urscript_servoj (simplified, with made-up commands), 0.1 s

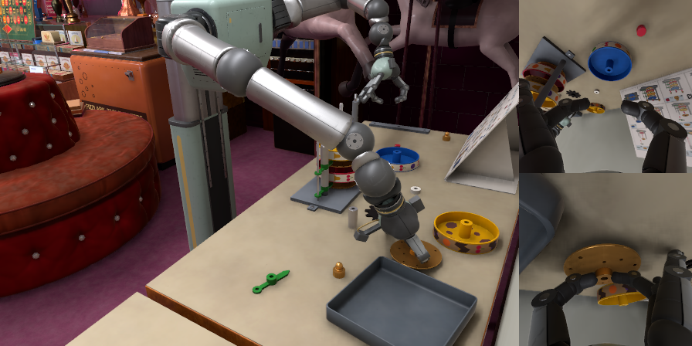R joints 85 28 -124 43 -29 34 -7, 765 -280 816, 30 39 -87, -71 70 7, 17, tips 0 -20 130, 23 92 138, 0 15 130, -23 81 144. L joints 113 70 -117 124 -51 2 12, 515 232 981, 32 -39 -86, 68 73 -8, 42, tips 0 31 129, 23 -102 129, 0 -29 130, -23 -99 132. Torso joints 728. Base. Camera 942 -1075 1385, -54 73 -43, 82 57 -6
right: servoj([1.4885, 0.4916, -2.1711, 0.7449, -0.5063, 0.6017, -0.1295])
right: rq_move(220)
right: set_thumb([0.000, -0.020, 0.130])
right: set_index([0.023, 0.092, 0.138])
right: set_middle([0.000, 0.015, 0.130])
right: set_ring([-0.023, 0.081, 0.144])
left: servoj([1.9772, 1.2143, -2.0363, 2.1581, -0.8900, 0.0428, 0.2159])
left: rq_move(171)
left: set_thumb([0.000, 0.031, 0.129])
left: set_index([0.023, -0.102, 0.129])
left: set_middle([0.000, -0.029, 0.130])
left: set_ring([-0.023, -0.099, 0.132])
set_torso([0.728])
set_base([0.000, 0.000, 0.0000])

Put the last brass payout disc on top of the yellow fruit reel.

right: servoj([1.5760, 0.5651, -2.1647, 0.9256, -0.5331, 0.5164, -0.0888])
right: rq_move(250)
right: set_thumb([0.000, -0.002, 0.118])
right: set_index([0.023, 0.090, 0.139])
right: set_middle([0.000, -0.012, 0.112])
right: set_ring([-0.023, 0.080, 0.144])
left: servoj([1.9767, 1.2176, -2.0370, 2.1618, -0.8891, 0.0398, 0.2151])
left: set_middle([0.000, -0.030, 0.130])
left: set_ring([-0.023, -0.103, 0.129])
set_torso([0.729])
set_base([0.000, 0.000, -0.0003])
